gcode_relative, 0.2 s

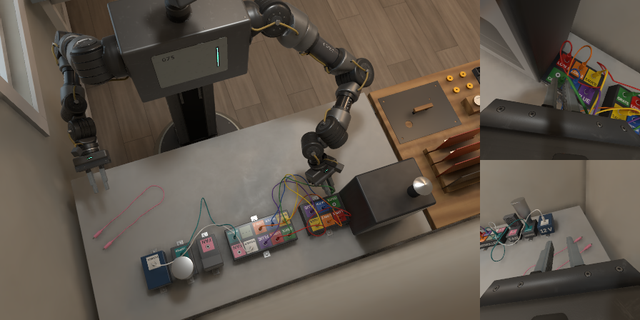R 301 -400 176, 94 0 -34, 0 -100 0, 26. L 543 357 115, 64 22 -73, 33 -94 0, 11. Base. Camera 778 -96 1489, -31 13 -94, 32 95 2

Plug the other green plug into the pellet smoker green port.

T2 G91 G1 X19.6 Y8.5 Z-3.5 A0.6 B-1.3 C2.2 S0.0
